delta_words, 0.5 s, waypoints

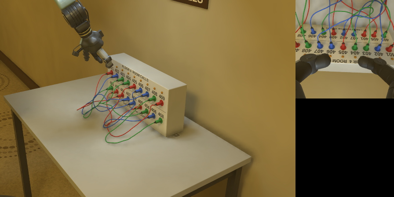R -183 572 1557, 40 87 29, -59 0 81, 50, tips 0 -38 159, 30 123 159, 0 35 161, -30 125 157. Base. Camera 888, 1 43 90, 100 -3 0

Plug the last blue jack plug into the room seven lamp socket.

done
